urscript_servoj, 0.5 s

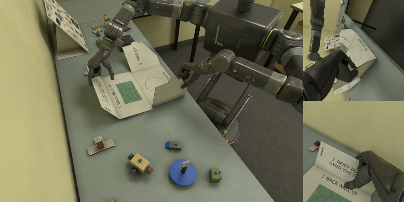R joints 112 55 -100 86 72 -52 63, 663 -314 115, 15 27 -95, 94 -32 6, 58, tips 15 -2 124, 14 99 125, 6 44 74, -10 40 66, -22 39 60. L joints 102 35 -86 120 87 -46 -37, 429 -37 106, 49 -21 -84, 40 92 0, 0, tips 16 -35 123, 17 -47 123, 6 -45 63, -10 -43 56, -22 -42 51. Torso joints 180. Base. Camera 998 301 714, -49 -45 -74, -68 74 0
servoj([1.9471, 0.9671, -1.7497, 1.5054, 1.2616, -0.9150, 1.1000]) # right
rq_move(100) # right
set_thumb([0.015, -0.002, 0.124]) # right
set_index([0.014, 0.099, 0.125]) # right
set_middle([0.006, 0.044, 0.074]) # right
set_ring([-0.010, 0.040, 0.066]) # right
set_little([-0.022, 0.039, 0.060]) # right
servoj([1.7730, 0.6142, -1.5078, 2.0908, 1.5179, -0.8029, -0.6526]) # left
rq_move(255) # left
set_thumb([0.016, -0.035, 0.123]) # left
set_index([0.017, -0.047, 0.123]) # left
set_middle([0.006, -0.045, 0.063]) # left
set_ring([-0.010, -0.043, 0.056]) # left
set_little([-0.022, -0.042, 0.051]) # left
set_torso([0.180])
set_base([0.000, 0.000, 0.0000])

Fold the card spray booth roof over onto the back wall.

servoj([2.0382, 1.0482, -1.7052, 1.7247, 1.2516, -1.0704, 1.1992]) # right
rq_move(109) # right
set_index([0.015, 0.092, 0.126]) # right
set_little([-0.021, 0.039, 0.060]) # right
servoj([1.7723, 0.6130, -1.5087, 2.0880, 1.5176, -0.8027, -0.6553]) # left
set_thumb([0.017, -0.051, 0.117]) # left
set_index([0.021, -0.033, 0.116]) # left
set_ring([-0.010, -0.043, 0.055]) # left
set_little([-0.021, -0.041, 0.051]) # left
set_base([0.000, 0.000, 0.0002])
